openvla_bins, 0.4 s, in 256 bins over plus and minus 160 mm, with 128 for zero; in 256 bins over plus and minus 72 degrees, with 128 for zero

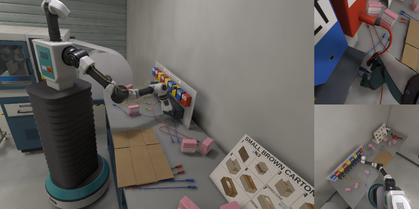R 101 66 1360, 14 59 80, 30 74 -60, 14, tips 17 26 107, 17 68 108, 6 43 74, -10 40 66, -22 39 59. Base. Camera 764, 9 -88 -47

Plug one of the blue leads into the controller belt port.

97 101 105 141 103 150 38 128 128 128 128 128 128 128 128 128 128 128 128 128 128 128 128 128 128
